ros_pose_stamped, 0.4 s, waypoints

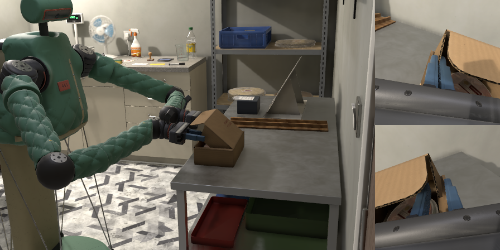R 795 -115 113, 99 -5 -9, -6 -99 -8, 26. L 794 95 114, 99 7 -9, 7 -99 7, 2. Base. Camera 1243 -1705 666, -29 91 -29, 95 29 -4
right_pose: {position: {x: 0.7948, y: -0.1150, z: 0.1134}, orientation: {x: -0.737, y: 0.049, z: -0.674, w: 0.010}}
right_gripper: {position: 0.0257}
left_pose: {position: {x: 0.7937, y: 0.0947, z: 0.1142}, orientation: {x: 0.738, y: 0.053, z: 0.673, w: 0.003}}
left_gripper: {position: 0.0017}
base: {forward: 0.0000, left: 0.0000, turn_left: 0.000}

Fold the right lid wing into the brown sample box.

right_pose: {position: {x: 0.7417, y: -0.1407, z: 0.1270}, orientation: {x: -0.737, y: 0.049, z: -0.674, w: 0.009}}
left_pose: {position: {x: 0.7935, y: 0.0948, z: 0.1140}, orientation: {x: 0.736, y: 0.054, z: 0.674, w: 0.002}}
left_gripper: {position: 0.0000}
base: {forward: -0.0001, left: 0.0001, turn_left: 0.001}
